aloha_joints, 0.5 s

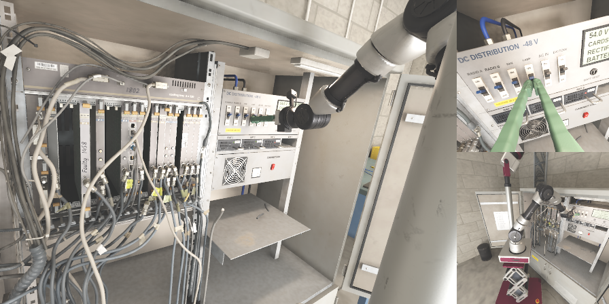R joints -1 28 25 108 -24 -33 6, 698 320 1314, 77 61 -19, 62 -78 -1, 0. Torso joints 322. Camera -212 284 1402, 96 13 -24, 16 -98 12
[-0.012, 0.496, 0.433, 1.883, -0.426, -0.575, 0.112, 0.00, 0.322]

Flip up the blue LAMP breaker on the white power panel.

[0.020, 0.444, 0.437, 2.000, -0.431, -0.659, 0.105, 0.16, 0.322]
